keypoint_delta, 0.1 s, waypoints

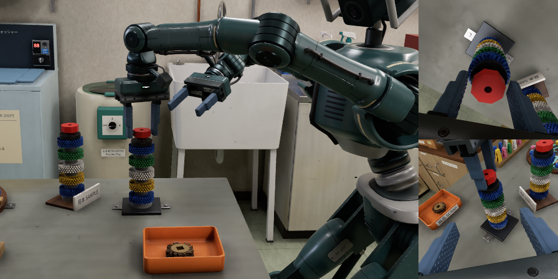R -46 302 1295, -54 42 -73, -80 0 60, 77. L -139 332 1176, 0 100 3, -89 1 -45, 49. Base. Camera 520, 1 28 96, 100 -4 0

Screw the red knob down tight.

R500501500500500501500500500 L500500500500500499499500500 B500500500
